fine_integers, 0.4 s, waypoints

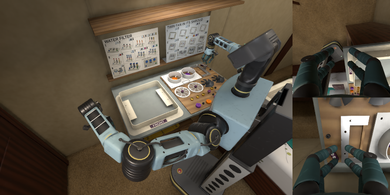R 445 -631 105, 0 0 -100, 38 93 0, 16, tips 19 -16 131, 19 16 131, -19 16 131, -19 -16 131. L 455 444 179, -9 -15 -98, 86 -50 0, 33, tips 19 25 131, 19 -24 131, -19 -24 131, -19 24 131. Base. Camera 27 557 828, 51 -47 -72, -72 -70 -6
44504,-63066,10469,6065,30811,-14,1552,1858,-1586,13087,1857,1586,13111,-1857,1587,13111,-1857,-1587,13113,45455,44421,17885,26370,15158,-2306,3268,1857,2480,13106,1857,-2407,13087,-1857,-2408,13087,-1857,2403,13090,0,0,0

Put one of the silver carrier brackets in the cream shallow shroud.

44584,-63069,8070,6063,30824,-1,1564,1858,-1609,13167,1857,1602,13147,-1857,1602,13147,-1857,-1602,13150,45512,44347,17894,26382,15166,-2310,3287,1857,2501,13110,1857,-2443,13095,-1857,-2444,13095,-1857,2438,13097,3,5,-3
